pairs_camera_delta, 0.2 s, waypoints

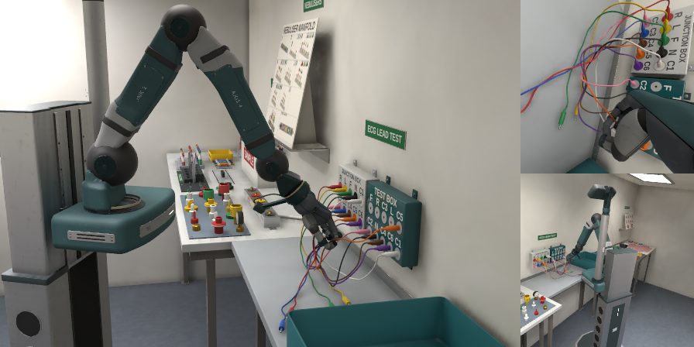R 163 174 1219, 36 84 -40, 64 9 76, 0, tips 17 42 109, 19 52 109, 7 43 75. Base. Camera 575, 0 -98 -22

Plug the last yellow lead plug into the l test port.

position x=+9 y=-24 z=-4 rotation rx=-3.0 ry=-5.9 rz=+6.9 thumb thumb_x=+4 thumb_y=+17 thumb_z=-13 index index_x=+4 index_y=-17 index_z=-13 middle middle_x=+0 middle_y=+0 middle_z=-2
